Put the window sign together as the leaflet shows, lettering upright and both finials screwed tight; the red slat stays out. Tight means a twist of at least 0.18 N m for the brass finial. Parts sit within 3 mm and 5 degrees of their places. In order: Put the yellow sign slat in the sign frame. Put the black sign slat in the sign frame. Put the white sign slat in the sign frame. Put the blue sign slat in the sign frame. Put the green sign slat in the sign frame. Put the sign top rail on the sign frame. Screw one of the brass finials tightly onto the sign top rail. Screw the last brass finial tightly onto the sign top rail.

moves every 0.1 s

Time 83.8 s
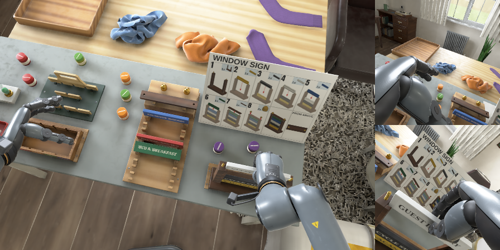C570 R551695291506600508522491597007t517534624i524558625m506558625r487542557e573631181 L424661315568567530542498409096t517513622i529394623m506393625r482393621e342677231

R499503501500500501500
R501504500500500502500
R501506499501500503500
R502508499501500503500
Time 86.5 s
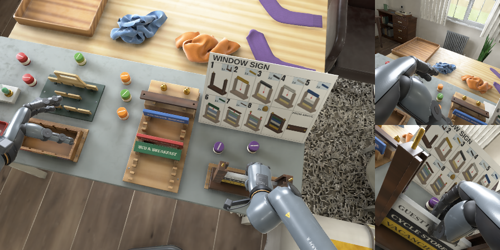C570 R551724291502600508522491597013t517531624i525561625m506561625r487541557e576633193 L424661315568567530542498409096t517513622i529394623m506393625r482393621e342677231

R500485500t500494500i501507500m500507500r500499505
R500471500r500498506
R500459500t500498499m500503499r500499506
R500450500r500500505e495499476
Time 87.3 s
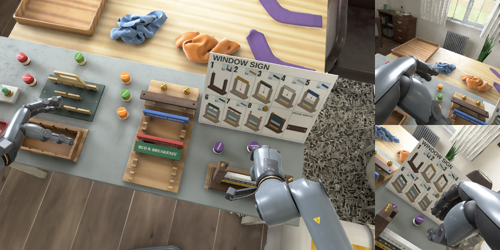C570 R547689294502600509522491597024t517527623i525567625m506567624r487540566e574632183 L424661314568567530542498409096t517513622i529394623m506393625r482393621e342677231

R463487534
R458496538501501500500
R458499538
R458502537
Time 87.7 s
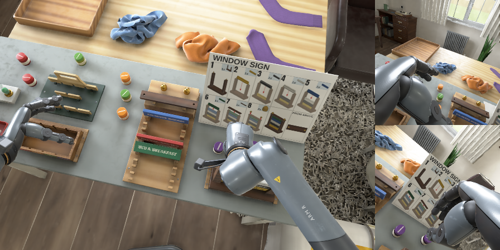C570 R529687310502600509523491597024t517527623i525567625m506567624r487540567e576633207 L424661315568567530542498409096t517513622i529394623m506393625r482393621e342677231

R458504536502500499500
R459510536
R460515536502501500500e479505553
R461522534e476506549
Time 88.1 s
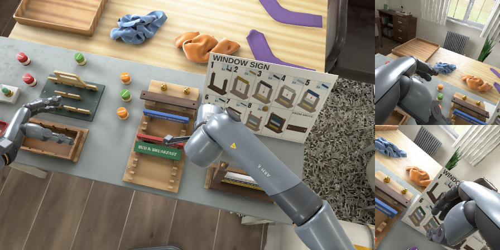C570 R512692326503599510524489597024t517527623i525567625m506567624r487540567e569636232 L424661315568567530542498409096t517513622i529394623m506393625r482393621e342677231

R463525532e473510546
R465529531502500500500e472515542
R466531531
R466533530502501500500
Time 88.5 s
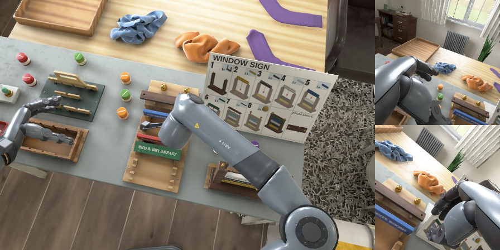C570 R496705340503599511524488596024t517527623i525567625m506567624r487540567e557641251 L424661315568567530542498409096t517513622i529394623m506393625r482393621e342677232

R467533530
R468535528
R472539525502500499500
R480542518
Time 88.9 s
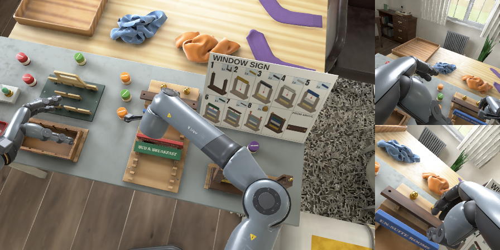C570 R483720351504599512525487596024t517527623i525567625m506567624r487540567e542650264 L424661315568567530542498409096t517513622i529394623m506393625r482393621e342677232

R489542511501500500500
R496533505
R501522502
R502510500
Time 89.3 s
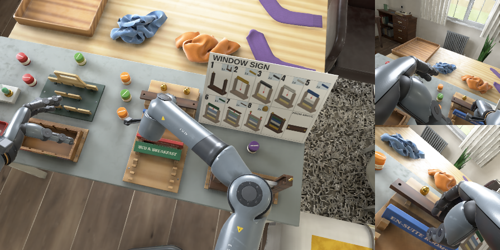C570 R481733354503599513526487596024t517527623i525567625m506567624r487540567e535657267 L424661315568567530542498409096t517513622i529394623m506393625r482393621e342677232

hold
hold
R500504500
R500509499
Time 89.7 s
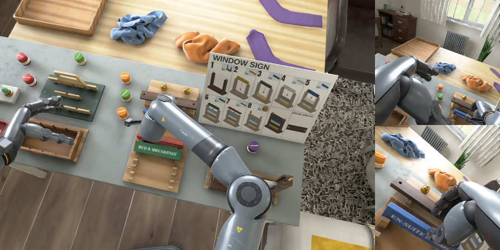C570 R481734353503599513525487596024t517527623i525567625m506567624r487540567e535658267 L424661315568567530542498409096t517513622i529394623m506393625r482393621e342677232

R500516499
R501519500501500500500
R501517500
R500512499
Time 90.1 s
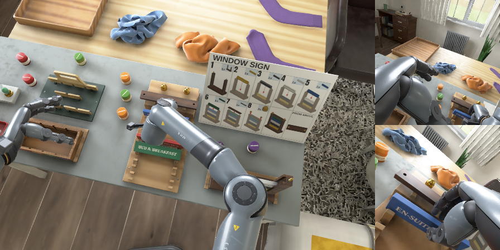C570 R481741353503599514525486596024t517527623i525567625m506567624r487540567e534661267 L424661315568567530542498409096t517513622i529394623m506393625r482393621e342677232

hold
R500501500
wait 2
Rt500502500i500496500m500498500
Rt500504500i499494500m500496500
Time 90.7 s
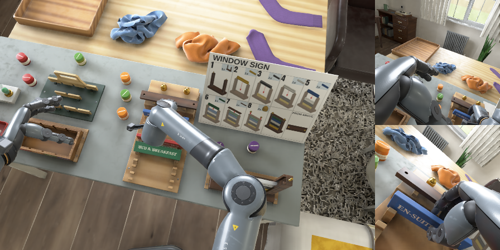C570 R481742353503599514525486596024t517527623i525567625m506567624r487540567e534662267 L424661315568567530542498409096t517513622i529394623m506393625r482393621e342677232

Rm500496500
Rt500503500i499494499m500495500
Rt500503500i499494499m500495500
Rt500503500i499494500m500495500
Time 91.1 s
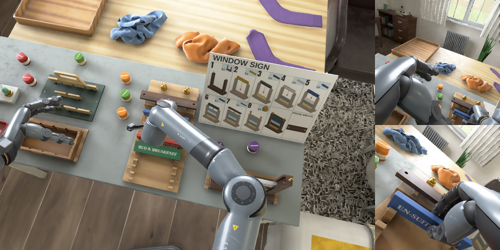C570 R481742353503599514525486596013t517531623i525559624m506561624r487540567e534662267 L424661315568567530542498409096t517513622i529394623m506393625r482393621e342677232

Rt500503500m500495500
Rt500499500i500501500m500495500
Rm500498500
Rt500506499i500495499m500499499r500500499
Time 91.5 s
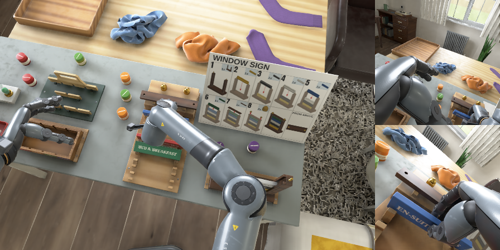C570 R481742353503599514525486596011t517530624i524558625m506557625r487540567e534662267 L424661315568567530542498409096t517513622i529394623m506393625r482393621e342677232

Rt501514497i499492498m500497498r500500497
Rt502518495i499490497m500494497
R500499500t502516495r500500497
R500493500t502516495i499490497m500492497r500500497
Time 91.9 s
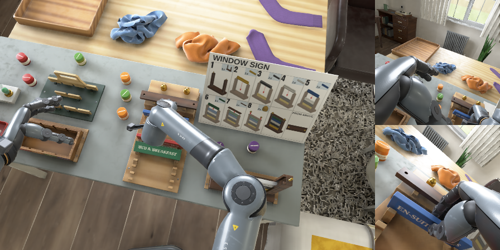C570 R481742353503599514525486596007t517533623i524556625m506557624r487540564e534662267 L424661315568567530542498409096t517513622i529394623m506393625r482393621e342677232

R501485500r500500497
R502472498r500500497
R504461495
R509453492i499490496r500500497
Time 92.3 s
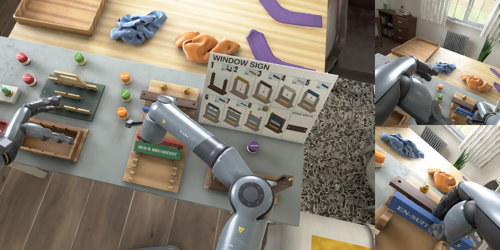C570 R482731353503599514525486596007t517533624i524556625m506557625r487540560e537656266 L424661315568567530542498409096t517513622i529394623m506393625r482393621e342677232

R515452487499499500500
R519452483
R522453481r500501499
R523455480498500500500
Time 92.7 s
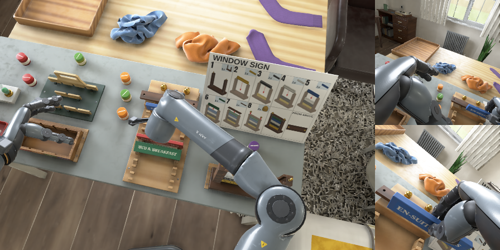C570 R489711346503599514524486596007t517533624i524556625m506557625r487540558e549646259 L424661315568567530542498409096t517513622i529394623m506393625r482393621e342677232

R523455480
R524456479m500494497r500501499
R527459477498499500500
R531464473
